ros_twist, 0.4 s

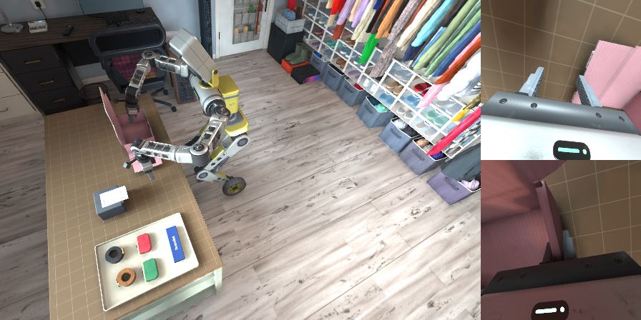R 512 -159 22, 34 2 -94, 5 -100 0, 9. L 474 292 40, 0 2 -100, 5 -100 -2, 64. Base. Camera 389 1098 1104, -29 -53 -80, -91 41 6

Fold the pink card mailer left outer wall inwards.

right_twist: {linear: {x: 0.000, y: 0.000, z: 0.000}, angular: {x: 0.00, y: 0.00, z: 0.00}}
right_gripper: {position: 0.009}
left_twist: {linear: {x: 0.004, y: -0.079, z: 0.073}, angular: {x: -0.11, y: -0.02, z: 0.00}}
left_gripper: {position: 0.067}
cmd_vel: {linear: {x: 0.000, y: 0.000}, angular: {z: 0.000}}
